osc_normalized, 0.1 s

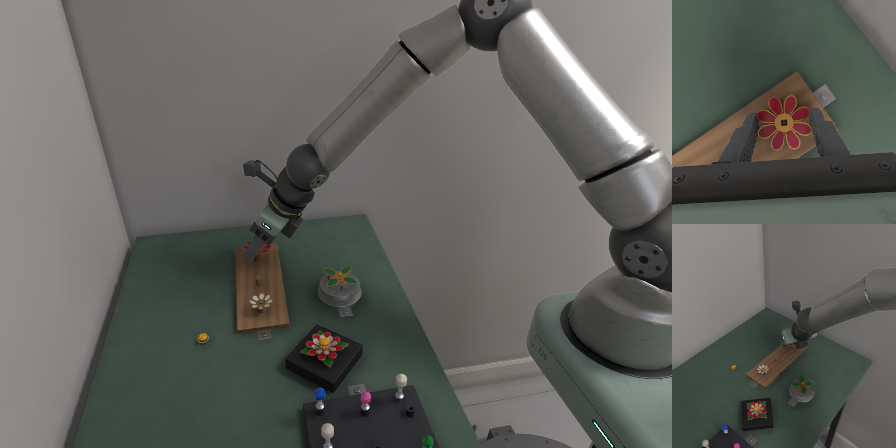R 556 -372 43, 45 -26 -85, -50 -87 0, 54. Camera 550 404 566, -17 -83 -53, -98 19 0

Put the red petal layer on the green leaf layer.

[-0.056, 0.049, 0.053, -0.001, 0.000, 0.065, 0.09]
